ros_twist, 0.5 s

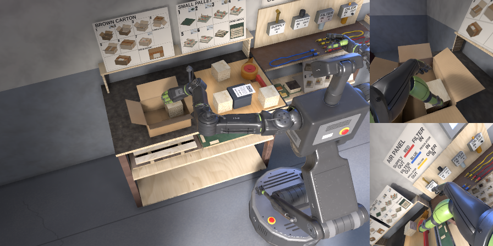R 465 -299 321, 52 84 -15, 84 -54 -9, 96, tips 15 -12 123, 21 106 124, 4 106 125, -13 107 122, -28 104 102. L 539 585 162, 61 6 -79, 2 -100 -6, 90, tips 15 5 125, 21 -100 126, 3 -100 125, -13 -101 122, -28 -101 104. Base. Camera -742 839 1481, 62 -15 -77, -30 -95 -6

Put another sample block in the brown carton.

right_twist: {linear: {x: -0.001, y: 0.001, z: 0.000}, angular: {x: 0.00, y: 0.00, z: 0.00}}
right_gripper: {position: 0.096}
right_thumb: {thumb_x: 0.000, thumb_y: 0.000, thumb_z: 0.000}
right_index: {index_x: 0.000, index_y: 0.000, index_z: 0.000}
right_middle: {middle_x: 0.000, middle_y: 0.000, middle_z: 0.000}
right_ring: {ring_x: 0.000, ring_y: 0.000, ring_z: 0.000}
right_little: {little_x: 0.000, little_y: 0.000, little_z: 0.000}
left_twist: {linear: {x: 0.001, y: -0.050, z: 0.167}, angular: {x: 0.00, y: -0.03, z: 0.02}}
left_gripper: {position: 0.093}
left_thumb: {thumb_x: 0.000, thumb_y: 0.003, thumb_z: 0.000}
left_index: {index_x: 0.000, index_y: 0.000, index_z: 0.000}
left_middle: {middle_x: 0.002, middle_y: -0.002, middle_z: 0.000}
left_ring: {ring_x: 0.000, ring_y: 0.000, ring_z: 0.000}
left_little: {little_x: -0.001, little_y: 0.000, little_z: 0.000}
cmd_vel: {linear: {x: 0.000, y: 0.000}, angular: {z: 0.000}}
